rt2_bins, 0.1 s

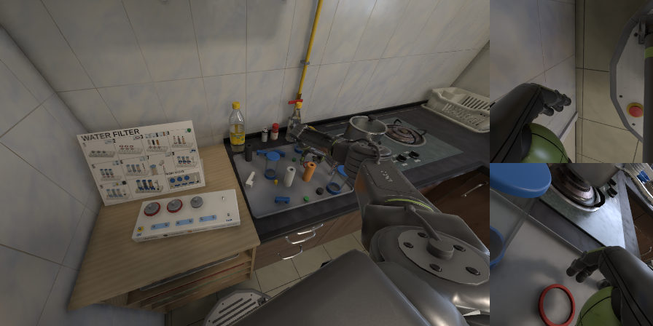R 495 -591 857, -5 -3 -100, -25 -97 4, 72, tips 15 3 124, 24 90 126, 6 90 125, -10 40 66, -21 39 59. L 28 257 487, -76 -24 -61, -39 -59 71, 96, tips 15 12 123, 21 -106 124, 4 -106 125, -13 -107 122, -28 -104 102. Base. Head -25 45. Camera 96 -36 1443, 64 -30 -71, -42 -91 0

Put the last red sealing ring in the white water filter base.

0 128 128 126 128 128 128 65 128 128 128 128 128 128 128 128 128 128 128 128 128 128 128 128 128 128 128 128 128 0 128 128 128 128 128 128 128 128 128 128 128 128 128 128 128 128 128 128 128 128
